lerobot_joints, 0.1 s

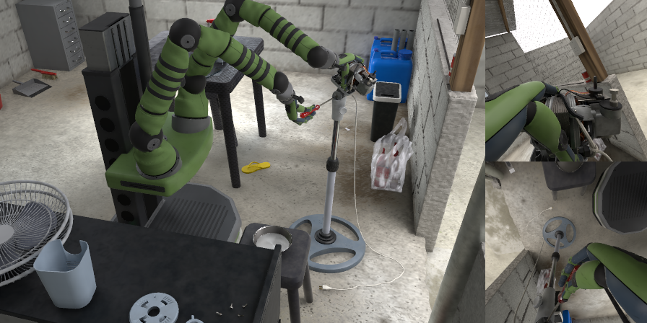R joints -49 32 -24 110 -140 -23 -53, 610 120 859, 60 75 -29, -30 -13 -95, 11, tips 5 34 145, 22 51 142, 7 69 144. L joints -34 35 -21 89 -81 68 113, 744 260 939, 29 38 -88, -45 -75 -48, 84, tips 15 8 143, 23 -95 143, 5 -86 143. Torso joints 248. Camera 787 -1491 1712, -23 79 -56, 96 26 -3
{"right_j1.pos": -49.2, "right_j2.pos": 31.6, "right_j3.pos": -24.3, "right_j4.pos": 110.3, "right_j5.pos": -140.5, "right_j6.pos": -22.9, "right_j7.pos": -53.2, "right_grip.pos": 9, "right_thumb_x.pos": 4.7, "right_thumb_y.pos": 34.1, "right_thumb_z.pos": 145.4, "right_index_x.pos": 22.4, "right_index_y.pos": 50.9, "right_index_z.pos": 141.6, "right_middle_x.pos": 7.0, "right_middle_y.pos": 68.7, "right_middle_z.pos": 143.5, "left_j1.pos": -33.9, "left_j2.pos": 34.8, "left_j3.pos": -20.8, "left_j4.pos": 88.6, "left_j5.pos": -81.0, "left_j6.pos": 67.9, "left_j7.pos": 112.6, "left_grip.pos": 71, "left_thumb_x.pos": 14.8, "left_thumb_y.pos": 8.1, "left_thumb_z.pos": 143.5, "left_index_x.pos": 23.1, "left_index_y.pos": -95.4, "left_index_z.pos": 143.4, "left_middle_x.pos": 4.9, "left_middle_y.pos": -85.9, "left_middle_z.pos": 142.9, "t1.pos": 248.3}

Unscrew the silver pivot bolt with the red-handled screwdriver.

{"right_j1.pos": -34.2, "right_j2.pos": 35.6, "right_j3.pos": -17.4, "right_j4.pos": 101.6, "right_j5.pos": -127.9, "right_j6.pos": -48.7, "right_j7.pos": -53.4, "right_grip.pos": 0, "right_thumb_x.pos": 9.1, "right_thumb_y.pos": 59.1, "right_thumb_z.pos": 142.2, "right_index_x.pos": 22.3, "right_index_y.pos": 51.2, "right_index_z.pos": 141.7, "right_middle_x.pos": 5.6, "right_middle_y.pos": 40.8, "right_middle_z.pos": 130.2, "left_j1.pos": -34.0, "left_j2.pos": 34.6, "left_j3.pos": -20.6, "left_j4.pos": 88.2, "left_j5.pos": -80.5, "left_j6.pos": 68.2, "left_j7.pos": 111.9, "left_grip.pos": 58, "left_thumb_x.pos": 17.3, "left_thumb_y.pos": -25.9, "left_thumb_z.pos": 145.4, "left_index_x.pos": 22.8, "left_index_y.pos": -81.3, "left_index_z.pos": 145.0, "left_middle_x.pos": 5.6, "left_middle_y.pos": -67.0, "left_middle_z.pos": 137.8, "t1.pos": 248.4}
